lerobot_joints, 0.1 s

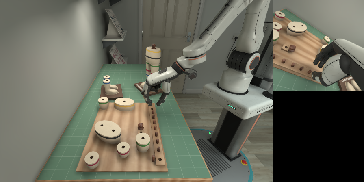R joints -3 6 130 -78 26 90, 592 -39 88, 6 -3 -100, 85 -52 7, 22, tips 22 45 177, 34 88 178, 9 88 178, -14 57 94, -31 56 85. Torso joints 531. Base. Camera 910 464 492, -34 -80 -50, -92 39 1
{"j1.pos": -2.9, "j2.pos": 6.4, "j3.pos": 129.8, "j4.pos": -77.6, "j5.pos": 26.5, "j6.pos": 90.1, "grip.pos": 16, "thumb_x.pos": 21.5, "thumb_y.pos": 44.5, "thumb_z.pos": 176.6, "index_x.pos": 33.7, "index_y.pos": 88.0, "index_z.pos": 177.7, "middle_x.pos": 9.0, "middle_y.pos": 88.5, "middle_z.pos": 177.6, "ring_x.pos": -14.0, "ring_y.pos": 56.8, "ring_z.pos": 94.2, "little_x.pos": -30.5, "little_y.pos": 55.6, "little_z.pos": 84.8, "t1.pos": 530.6, "forward.pos": 0.0, "left.pos": 0.0, "turn_left.pos": 0.0}

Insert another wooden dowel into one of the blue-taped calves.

{"j1.pos": -3.0, "j2.pos": 6.9, "j3.pos": 129.7, "j4.pos": -78.3, "j5.pos": 26.3, "j6.pos": 91.1, "grip.pos": 17, "thumb_x.pos": 21.7, "thumb_y.pos": 44.6, "thumb_z.pos": 176.6, "index_x.pos": 33.7, "index_y.pos": 88.1, "index_z.pos": 177.7, "middle_x.pos": 8.9, "middle_y.pos": 88.6, "middle_z.pos": 177.6, "ring_x.pos": -14.0, "ring_y.pos": 56.8, "ring_z.pos": 93.9, "little_x.pos": -30.3, "little_y.pos": 55.6, "little_z.pos": 84.9, "t1.pos": 530.5, "forward.pos": 0.0, "left.pos": 0.2, "turn_left.pos": 0.0}
